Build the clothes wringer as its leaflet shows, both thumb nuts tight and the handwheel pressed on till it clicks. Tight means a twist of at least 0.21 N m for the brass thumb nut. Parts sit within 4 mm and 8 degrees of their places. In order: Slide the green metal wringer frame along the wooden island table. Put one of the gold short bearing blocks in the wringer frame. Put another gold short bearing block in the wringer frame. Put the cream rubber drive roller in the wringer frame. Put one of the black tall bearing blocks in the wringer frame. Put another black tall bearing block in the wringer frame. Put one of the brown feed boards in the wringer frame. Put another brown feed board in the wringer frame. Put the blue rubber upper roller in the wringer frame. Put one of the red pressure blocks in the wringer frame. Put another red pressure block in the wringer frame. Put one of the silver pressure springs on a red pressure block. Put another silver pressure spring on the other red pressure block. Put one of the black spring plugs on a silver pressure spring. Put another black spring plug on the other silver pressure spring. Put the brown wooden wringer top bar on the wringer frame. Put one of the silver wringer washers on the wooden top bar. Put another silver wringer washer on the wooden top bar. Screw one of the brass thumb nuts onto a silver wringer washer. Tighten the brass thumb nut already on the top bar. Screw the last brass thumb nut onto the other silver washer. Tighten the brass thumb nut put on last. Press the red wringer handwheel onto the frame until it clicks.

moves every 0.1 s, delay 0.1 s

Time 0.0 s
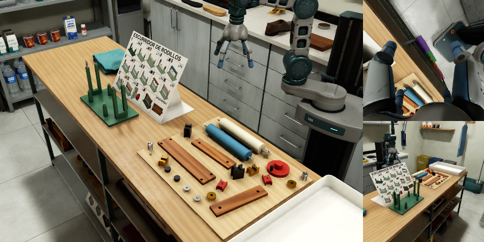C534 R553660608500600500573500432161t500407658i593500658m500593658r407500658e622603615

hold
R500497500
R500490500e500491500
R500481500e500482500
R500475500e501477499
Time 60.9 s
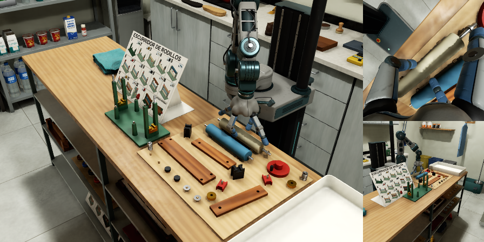C534 R556703532500600501420501440050t500465657i624500638m500534657r376500638e557589584

Re498501495
R500502500
hold
R500500500
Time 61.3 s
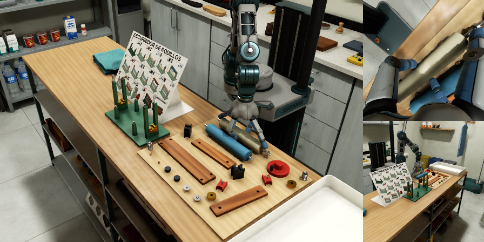C534 R556706532500600501420501440050t500465657i624500638m500534657r375500638e556589582

Rt500505500m500496500
Rt500509500
Rt500504500
Rt500499500m500496500
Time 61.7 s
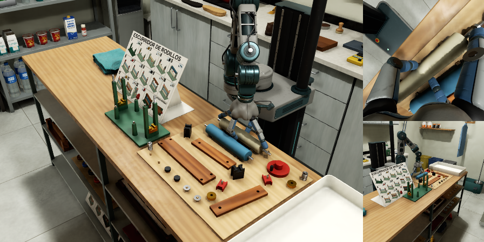C534 R557706532500600501420501440042t500470658i624500638m500531657r375500638e556589582

hold
Rm500496500
Rt500510497i498500502m500487495r502500502
Rt500520491i495500504m500473486r505500504
Rt500527486i493500506m500463477r507500507
Rt500525487i493500505
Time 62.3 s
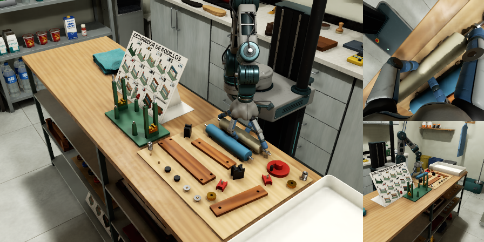C534 R556706532500600501420501440038t500471656i622500639m500527657r376500638e556589582

Rt500525488i493500505
Rr507500506
Rr508500506
Rt500523490i503500497r501500500
Ri505500496m500473486r501500501
Ri505500496r505500505
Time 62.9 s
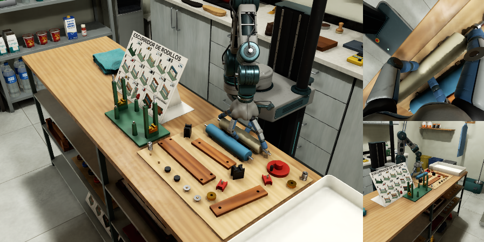C534 R556706532500600501420501440037t500471656i622500639m500527657r376500638e556589582

Ri503500498r505500505
Ri499500500r507500506
Ri499500501r509500507
hold
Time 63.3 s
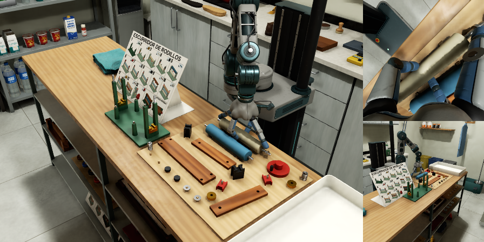C534 R557706532500600501420501440037t500472656i626500636m500528657r376500638e556589582

hold
hold
hold
R498487500e494499513
R494472501500501500500e489499527
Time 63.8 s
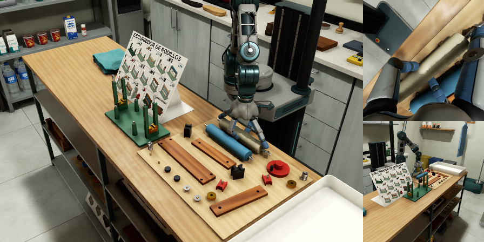C534 R557706532500600501420501440037t500472656i626500636m500528657r377500639e556589582

R483459505499502500500e483499537
R473451508500502500500e484500540
R464448509500500500500
R461449510500497500500
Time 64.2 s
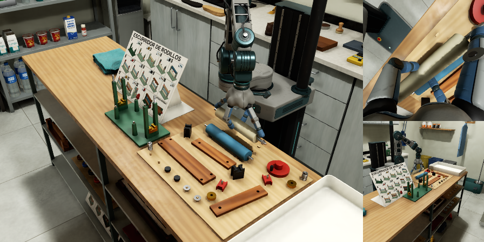C534 R550691534500600500419500442037t500473656i626500636m500529658r377500639e550589596

R460449511500496500500
R459449511500496500500
R457452512498497502500
R454455513496499505500
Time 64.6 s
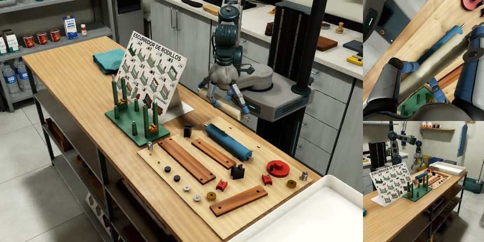C534 R533669538500600499422500438037t500473656i626500636m500529658r378500639e549589607

R450462515494502507500
R446471515495503507500
R441482516498503505500
R438491516500503503500
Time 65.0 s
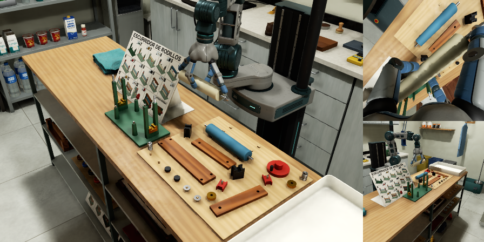C534 R512654544493599492422489439037t500473656i626500636m500529658r378500639e549590613

R436497517501502502500
R435499517502501501500
R436500517501500502500
R436500517501499503500
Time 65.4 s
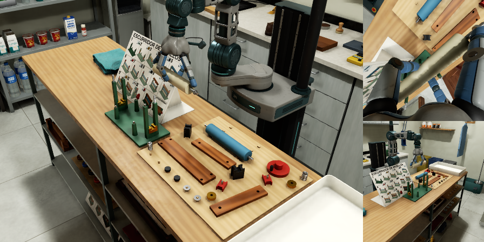C534 R486651550491599493420489441037t500473656i626500636m500529658r378500639e541589607

R436499518501498503500
R438501517501498502500
R447509514503500497500
R459518510504502492500
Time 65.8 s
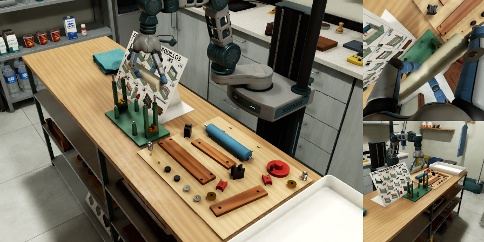C534 R459652557489599495422488438037t500473656i626500636m500529658r378500640e526592601

R477522504504501492500
R491520503502501495500
R500513501
R501507500500500500500
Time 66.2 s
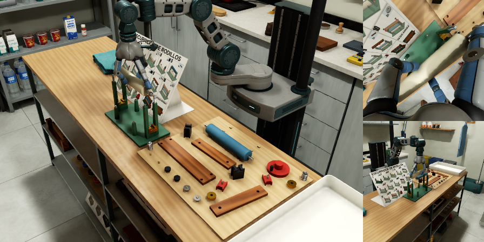C534 R448660560500600500420500439037t500473656i626500636m500530658r378500640e511600595

R500503500
R500501500
hold
hold
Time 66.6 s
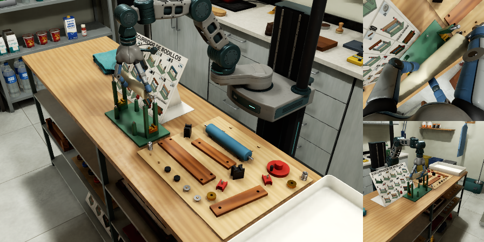C534 R448663560501600500420501439037t500473656i626500636m500530658r378500640e511600595

hold
R501508501
R502519502500500501500
R502529502
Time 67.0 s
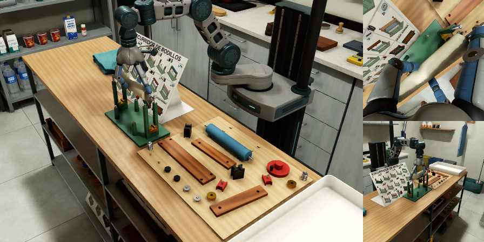C534 R448666561500600500420500439037t500473656i626500636m500530658r378500640e511600595

R501533501
R501535500
R500535500
R500534500
